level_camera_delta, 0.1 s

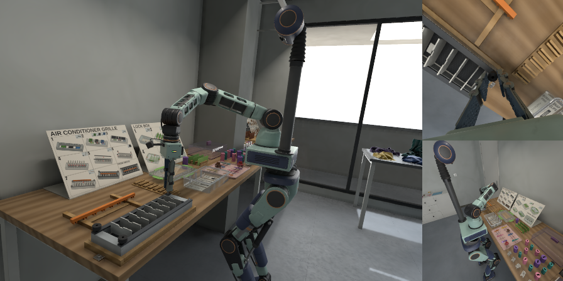R -147 361 920, -1 100 0, -46 0 89, 24. Base. Camera 1211, 1 17 98, 100 -8 0

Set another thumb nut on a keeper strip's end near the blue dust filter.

R500505500500500500476 B500500500
